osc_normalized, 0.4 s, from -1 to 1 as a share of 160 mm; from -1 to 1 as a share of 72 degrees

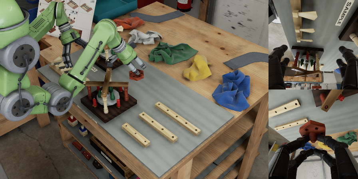R 566 -203 1091, 51 -17 -85, 31 95 0, 14, tips 18 -14 146, 18 16 147, -18 6 143, -18 -5 143. L 493 141 1007, 4 -50 -87, 100 8 0, 126, tips 18 71 147, 18 -71 147, -18 -71 147, -18 71 147. Base. Camera -177 -999 1885, 51 57 -64, 73 -68 -2

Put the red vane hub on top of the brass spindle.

[-0.343, 0.479, 0.037, -0.002, -0.003, 0.087, 1.00, 0.000, 0.000, 0.000, 0.000, 0.000, 0.000, 0.000, 0.000, 0.000, 0.000, 0.000, 0.000, 0.000, 0.000, 0.000, 0.000, 0.000, 0.000, -0.99, 0.000, 0.000, 0.000, 0.000, 0.000, 0.000, 0.000, 0.000, 0.000, 0.000, 0.000, 0.000, 0.000, 0.000, 0.000]
